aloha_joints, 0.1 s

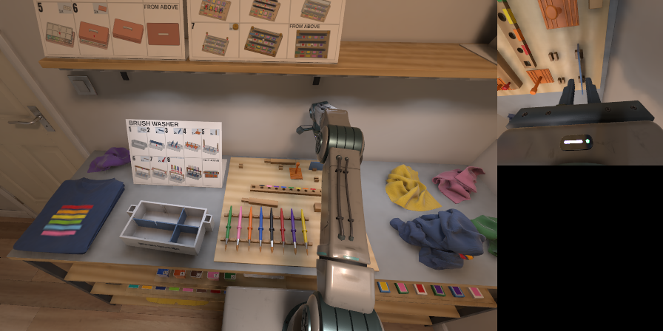R joints 8 68 1 47 -18 65 -89, 754 -149 124, 0 -26 -97, 100 -1 0, 21. Torso joints 608. Base. Camera 4 154 801, 69 3 -72, 5 -100 0
[0.140, 1.179, 0.024, 0.814, -0.312, 1.137, -1.558, 0.19, 0.608, 0.000, 0.000, 0.000]

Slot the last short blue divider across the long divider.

[0.139, 1.196, 0.022, 0.811, -0.313, 1.123, -1.552, 0.19, 0.608, 0.000, 0.000, 0.000]
